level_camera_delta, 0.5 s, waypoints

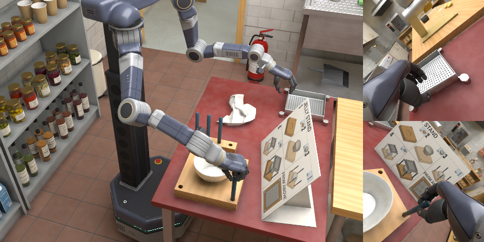R 180 1045 945, 10 99 0, 97 -10 21, 7, tips 16 36 124, 24 58 125, 5 59 124, -10 43 56, -22 42 51. L 495 1120 1567, 25 97 -8, -92 26 30, 32, tips 15 -23 124, 21 -71 125, 5 -70 125, -12 -71 121, -28 -73 109. Base. Camera 1205, 0 64 77, 100 0 0

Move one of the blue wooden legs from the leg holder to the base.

R500512500501500500493t501513495i499494498m501493497r500499501l501499501 L501500501500500500499t500500500i500499500r500500500l500501500 B500500500
